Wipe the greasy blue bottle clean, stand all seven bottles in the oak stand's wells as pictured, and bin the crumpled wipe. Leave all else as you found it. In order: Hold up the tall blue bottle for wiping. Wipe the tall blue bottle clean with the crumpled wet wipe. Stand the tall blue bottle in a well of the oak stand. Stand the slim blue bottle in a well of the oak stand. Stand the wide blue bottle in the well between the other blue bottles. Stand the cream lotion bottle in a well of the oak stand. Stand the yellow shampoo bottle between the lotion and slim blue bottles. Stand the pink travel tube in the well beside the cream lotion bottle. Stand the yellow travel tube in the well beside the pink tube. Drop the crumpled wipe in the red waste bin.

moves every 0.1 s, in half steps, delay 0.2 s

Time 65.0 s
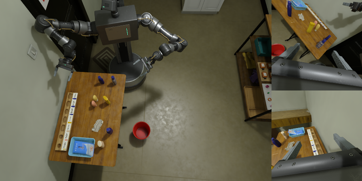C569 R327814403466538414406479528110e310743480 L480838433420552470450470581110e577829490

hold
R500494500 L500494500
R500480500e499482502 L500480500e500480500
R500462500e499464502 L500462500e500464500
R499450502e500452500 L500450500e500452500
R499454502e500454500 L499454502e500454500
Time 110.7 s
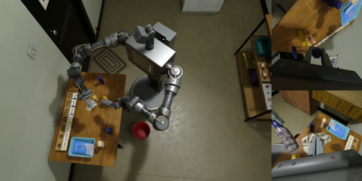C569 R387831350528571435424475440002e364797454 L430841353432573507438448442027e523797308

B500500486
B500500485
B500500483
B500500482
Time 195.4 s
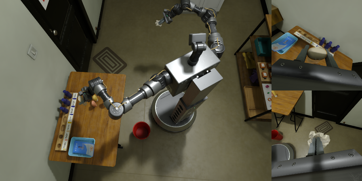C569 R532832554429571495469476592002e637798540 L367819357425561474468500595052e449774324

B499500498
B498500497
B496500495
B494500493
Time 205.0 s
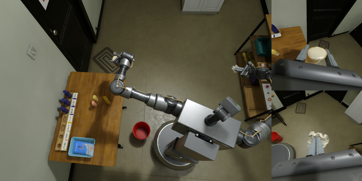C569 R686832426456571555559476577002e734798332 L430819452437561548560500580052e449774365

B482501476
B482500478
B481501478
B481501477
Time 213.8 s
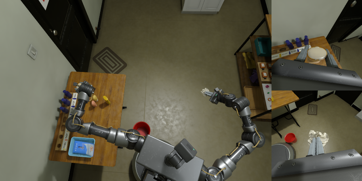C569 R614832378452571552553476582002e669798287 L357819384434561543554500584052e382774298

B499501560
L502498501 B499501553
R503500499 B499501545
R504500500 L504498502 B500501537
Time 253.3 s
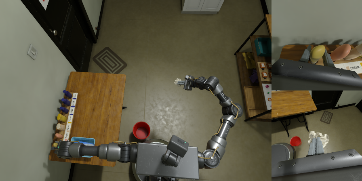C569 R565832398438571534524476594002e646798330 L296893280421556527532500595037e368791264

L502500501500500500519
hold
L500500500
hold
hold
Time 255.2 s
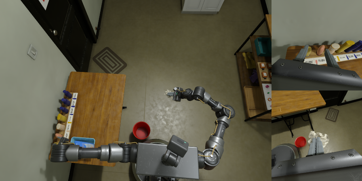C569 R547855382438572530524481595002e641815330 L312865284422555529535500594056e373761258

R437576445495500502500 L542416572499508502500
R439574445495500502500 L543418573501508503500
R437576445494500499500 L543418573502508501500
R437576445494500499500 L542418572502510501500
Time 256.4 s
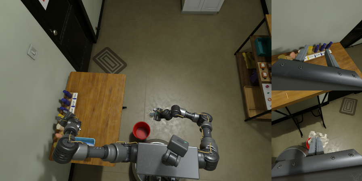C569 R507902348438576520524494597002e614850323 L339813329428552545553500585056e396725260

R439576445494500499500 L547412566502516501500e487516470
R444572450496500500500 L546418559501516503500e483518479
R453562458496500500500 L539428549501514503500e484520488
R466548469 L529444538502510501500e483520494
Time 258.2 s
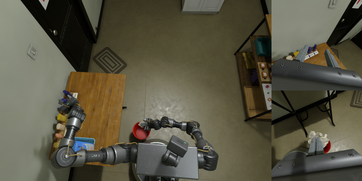C569 R488930331438577516524500597002e594866311 L354787349435550558567500575056e392730251

R500548500e498546499 L500548500e498546499
R500554500e499548497 L500554500e497550501
R500554500e499548497 L501556498e495550502
R500548500e499546497 L501548498e497546501
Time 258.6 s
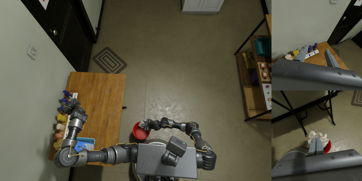C569 R488938331438577516524500597002e594874311 L354796349435550558567500575056e392738251

R500542500e500544500 L500542500e500544500
R500544500e502544501 L502542501e500544500
R500546500e500544500 L502544501e500546500
R500542500e502544501 L500544500e500544500
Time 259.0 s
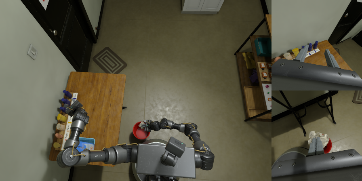C569 R488948331438577516524500597002e594883311 L354805349435550558567500575056e392747251

R500542500e502544501 L500544500e500544500
R500542500e502544501 L501542498e503544499
R500546500e500546500 L501544498e500544500
R500544500e500546500 L500544500e500544500
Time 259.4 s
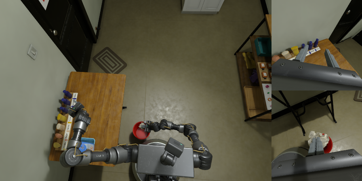C569 R488957331438577516524500597002e594892311 L354814349435550558567500575056e392756252

R500546500e500544500 L500546500e499546502
R500544500e502544501 L500544500e500544500
R500544500e502544501 L500542500e500544500
R500546500e500546500 L500544500e500546500
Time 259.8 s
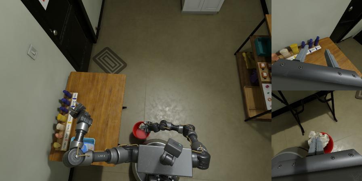C569 R488966331438577516524500597002e594901311 L354824349435550558567500575056e392765252

R500544500e502544501 L502544501e500546500
R500546500e502546501 L503548499e500546500
R500546500e502546501 L500548500e500546500
R502544501e502546501 L500544500e500544500
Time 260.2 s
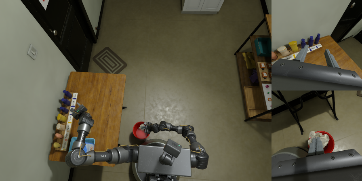C569 R488974331438577516524500597002e594910311 L354831349435550558567500575056e392774252

R500544500e502546501 L500542500e500544500
R500546500e501546498 L501544498e500546500
R501546498e500546500 L500546500e500546500
R500542500e502544501 L500544500e500544500
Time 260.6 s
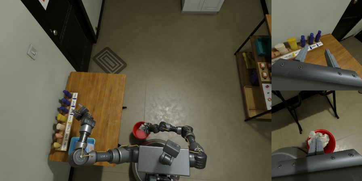C569 R488983331438577516524500597002e594919311 L354841349435550558567500575056e392784252

R500542500e502544501 L500542500e500544500
R500546500e500546500 L501544498e500546500
R500546500e500546500 L500546500e500546500
R500544500e500546500 L500546500e500546500
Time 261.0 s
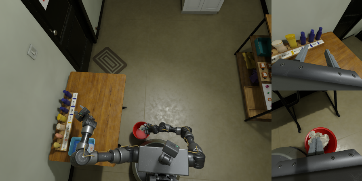C569 R488993331438577516524500597002e594928311 L354851349435550558567500575056e392793251

R500542500e502544501 L500542500e500544500
R501540498e502544501 L503538499e503542499
R500532500e503540503 L502530501e505538498
R500522500e503528503 L500522500e503528497
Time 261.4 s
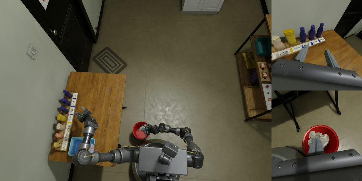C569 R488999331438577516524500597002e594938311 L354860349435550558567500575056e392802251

R500512500e501516503 L500512500e501516498
hold
R500502500
hold
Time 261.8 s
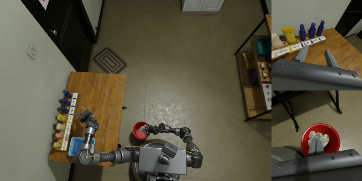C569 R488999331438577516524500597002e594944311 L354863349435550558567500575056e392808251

L500502500
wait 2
R495512502
R487530505499500502500
R481550509
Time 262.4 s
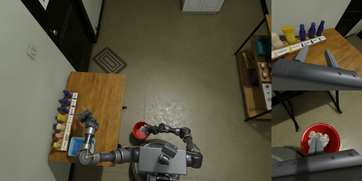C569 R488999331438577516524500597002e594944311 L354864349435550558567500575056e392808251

R480562510
R486568507
R492572503
R497564501
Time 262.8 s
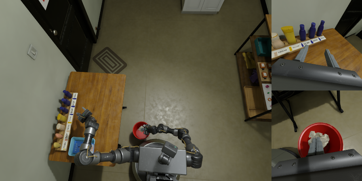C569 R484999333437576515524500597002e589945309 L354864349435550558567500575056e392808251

R498552499
R500532500
hold
hold
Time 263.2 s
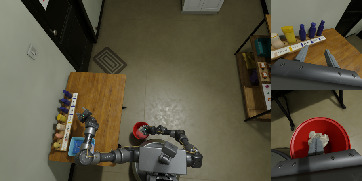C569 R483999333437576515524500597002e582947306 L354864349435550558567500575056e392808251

R501500498
hold
R501500498500500500540
R500498500500500500540
R500496500500500500540
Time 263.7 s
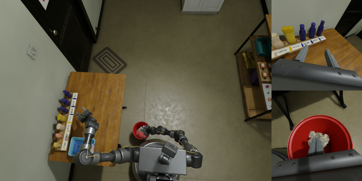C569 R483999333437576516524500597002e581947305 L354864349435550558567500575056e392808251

R500496500500500500540
R500496500500500500530
hold
R502492501
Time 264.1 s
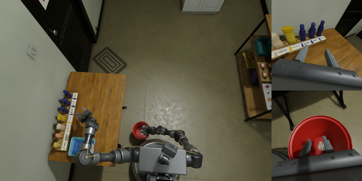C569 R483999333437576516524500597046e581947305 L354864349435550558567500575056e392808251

R502478501
R502460501
R502440501
R505424498
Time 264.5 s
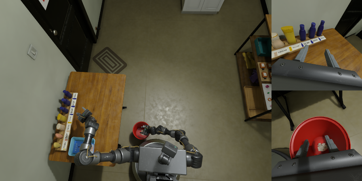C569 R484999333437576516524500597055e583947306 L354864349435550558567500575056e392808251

R512410497e543486522
R520404494e547484522
R530402492e548480524
R535408492e546478525
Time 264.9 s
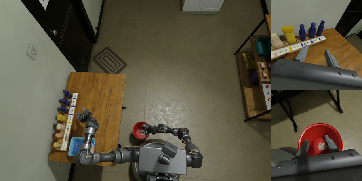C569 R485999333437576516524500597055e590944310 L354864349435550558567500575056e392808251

R536418493e543478522
R535434492e534480518
R526452492e525484514
R518472495e514490509
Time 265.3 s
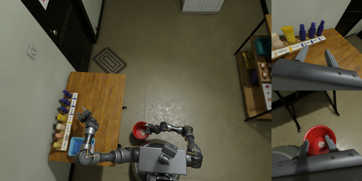C569 R492992331437576516524500597055e599941315 L354864349435550558567500575056e392808251

R508486497
R504494500
hold
hold
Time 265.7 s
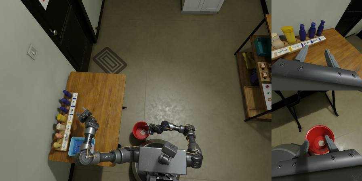C569 R495987330437576516524500597055e603938317 L354864349435550558567500575056e392808251

hold
hold
hold
hold
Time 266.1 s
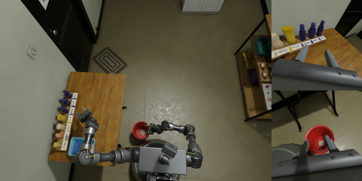C569 R495987330437576516524500597055e603938317 L354864349435550558567500575056e392808251

hold
hold
hold
hold
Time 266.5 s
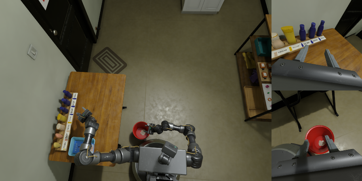C569 R495987330437576516524500597055e603938317 L354864349435550558567500575056e392808251

done
